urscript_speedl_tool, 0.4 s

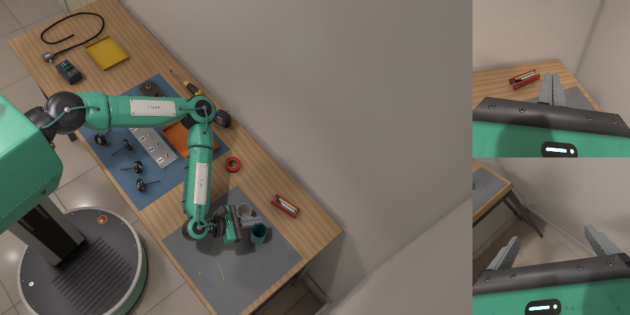R -460 1183 -57, 80 60 1, -3 5 -100, 110. L 120 1230 473, 94 25 24, 23 6 -97, 0. Camera 1389, 4 87 50, 100 -4 0

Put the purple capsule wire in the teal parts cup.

speedl(in_tool([0.000, 0.000, 0.000, 0.00, 0.00, 0.00]), a=5) # right
rq_move(0) # right
speedl(in_tool([0.028, 0.014, 0.054, 0.13, 0.24, -0.01]), a=5) # left
rq_move(255) # left
